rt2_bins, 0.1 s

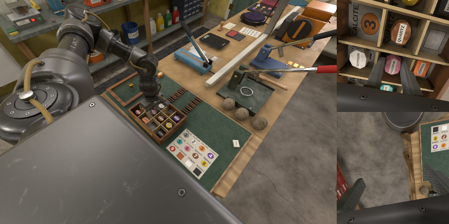R 325 -209 416, 0 0 -100, 0 100 0, 110. L 380 405 46, 0 0 -100, -100 5 -1, 30. Base. Head 42 55. Camera 103 49 686, 42 38 -82, 67 -74 0

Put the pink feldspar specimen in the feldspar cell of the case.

0 128 128 128 128 128 128 0 128 128 128 128 128 128 163 128 128 128 128 128
